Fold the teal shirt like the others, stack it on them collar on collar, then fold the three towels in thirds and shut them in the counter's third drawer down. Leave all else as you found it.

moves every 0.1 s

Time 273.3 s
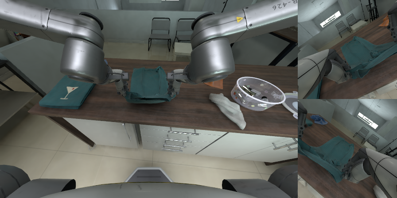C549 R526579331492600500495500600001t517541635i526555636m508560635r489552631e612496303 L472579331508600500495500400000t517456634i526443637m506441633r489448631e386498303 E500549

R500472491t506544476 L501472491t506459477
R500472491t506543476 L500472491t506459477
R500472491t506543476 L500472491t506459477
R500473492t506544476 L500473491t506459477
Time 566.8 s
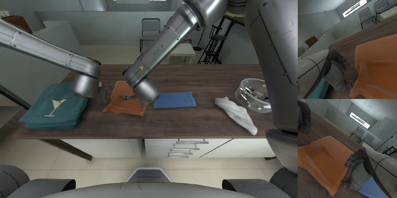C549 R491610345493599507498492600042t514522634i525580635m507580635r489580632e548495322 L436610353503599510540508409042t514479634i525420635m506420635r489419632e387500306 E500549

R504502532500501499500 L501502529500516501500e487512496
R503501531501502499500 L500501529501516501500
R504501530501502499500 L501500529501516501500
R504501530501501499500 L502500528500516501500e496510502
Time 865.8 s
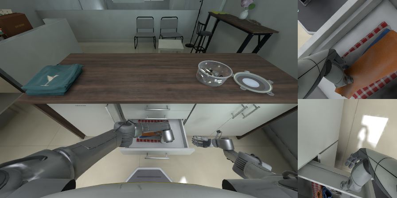C549 R602728331409517538516599493052t513517634i525585635m506585635r489585631e608630265 L531724342506558581505418558010t515470636i526444636m506442637r488449631e468620300 E500549

L498492499506500499500t507449476
L498492499506500499500t507449476m499518491e493502500
L498492499506500500500t507449476e495503499
L498492499506500500500t507449476
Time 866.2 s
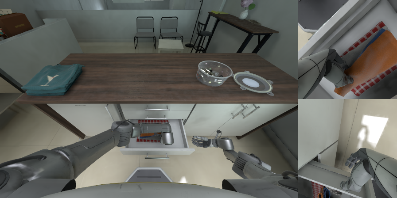C549 R602728332409517538516599493052t513517634i525585635m506585635r489585631e608630265 L530721342507552585504414552010t515470636i526445636m507442637r488449631e465621301 E500549

L498492499506500499500t507449476
L499493499506500499500t507448476
L499495499t507448476
Lt507448476
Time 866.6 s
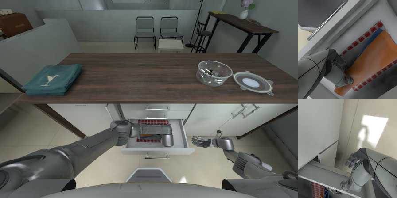C549 R602728332409517538516599493052t513517634i525585635m506585635r489585631e608630265 L530718342507546589503411546010t515470636i526445636m507443637r488449631e463621302 E500549

L499498499t507448475
Lt508448475
Lt508448475
Lt508448475
L500499500501500500500t508448475
Lt508448475
L499499499t508448475
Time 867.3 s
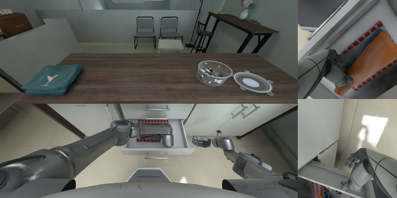C549 R602728331409517538516599493052t513517634i525585635m506585635r489585631e608630265 L530718342507545589503411545010t515470636i526445636m507443637r488449631e463621302 E500549

Lt508448475
Lt508448475
Lt508448475
Lt508448475
Lt508448475
Lt508448475
Lt508448475
Lt508448475
Lt508448475
Lt508448475
Lt508448475
Lt508448475
Lt508448475
Lt508448475
Lt508448475
Lt508448475
Lt508448475
Lt508448475
Lt508448475
Lt508448475
Lt508448475
Lt508448475
Lt508448475
Lt508448475
Lt508448475
Lt508448475
Lt508448475
Lt508448475
Lt508448475
Lt508448475
Lt508448475
Lt508448475
Lt508448475
Lt508448475
L500499497497501501500t508448475
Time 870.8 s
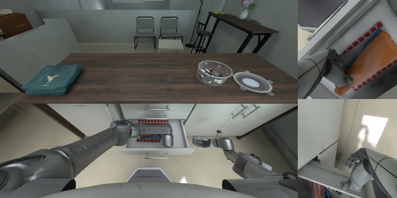C549 R602728331409517538516599493052t513517634i525585635m506585635r489585631e608630265 L530718342507546589504411546010t515470636i526445636m507443637r488449631e463621302 E500549

L500499494493501501500t508448475
L500498493491501501500t507448475
L500498492490502501500t507448475
L500498493490502501500t507448475
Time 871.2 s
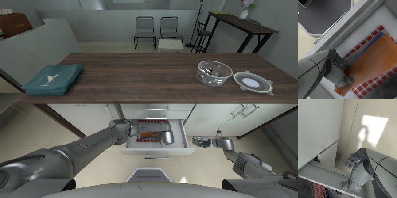C549 R602728331409517538516599493052t513517634i525585635m506585635r489585631e608630265 L530718338508558581506419558010t515469636i526444636m507442638r488449631e462620303 E500549

L501499493491502501500t507448475
L501500494492502501500t507449475
L501502494492502501500t507449475m498519490
L500502495492501501500t507449476
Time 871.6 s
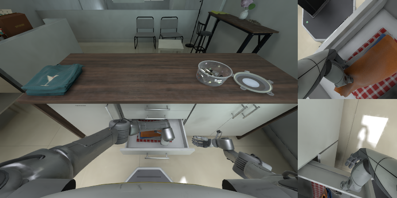C549 R602728331409517538516599493052t513517634i525585635m506585635r489585631e608630265 L531719336509568573509426567010t515469636i526444636m507442638r488448631e462620303 E500549

L500502495492501501500t507449476
L500503495493502501500t507449476
L500503495493502501500t507449476
L500503495493501501500t507449476
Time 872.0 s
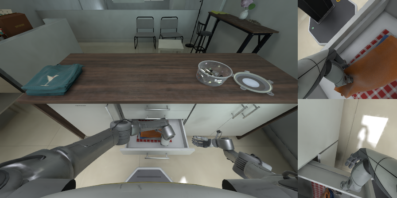C549 R602728331409517538516599493052t513517634i525585635m506585635r489585631e608630265 L531721334510575565511434574010t515468636i527443636m508441639r488448632e464620302 E500549

L499503496493501501500t507450476
L500502497495501501500t507450476
L500500498t507450476
Lt507450476
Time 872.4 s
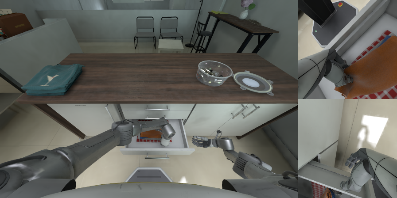C549 R602728331409517538516599493052t513517634i525585635m506585635r489585631e608630265 L531722333510579561512438578010t515468636i527443637m508441639r488448632e466621301 E500549

Lt507450476
Lt507450476
Lt507450476
Lt507450476
Lt507450476
Lt507450476
Lt507450476
Lt507450476
Lt507450476
Lt507450476
Lt507450476
Lt507450476
Lt507450476
Lt507450476
Lt507450476
Lt507450476
Lt507450476
Lt507450476
Lt507450476
Lt507450476
Lt507450476
Lt507450476
Lt507450476
Lt507450476
Lt507450476
Lt507450476
Lt507450476
Lt507450476
Lt507450476
Lt507450476
Lt507450476
Lt507450476
Lt507450476
Lt507450476
Lt507450476
Lt507450476
Lt507450476
Lt507450476
Lt507450476
Lt507450476
Lt507450476
Lt507451476i491527486m498519489r501506497
L499499500499500500500t504465486i495515493m498509493r500497499
L499499500498500500500t500491496i499494499m500492497r500480502
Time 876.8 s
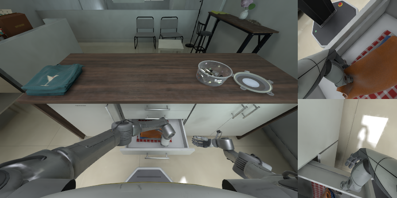C549 R602728331409517538516599493052t513517634i525585635m506585635r489585631e608630265 L531722333510579561513439578010t515468636i527442637m505440638r488448631e466621301 E500549

L500499500t499508499i499483499m502483498r500477501
L500500500498500500500t498512499i499481498m501484497r501477499
L500500501t498512499i498483497m500488497
L500500501499501500500t499507499i499492499m500494498r500495499
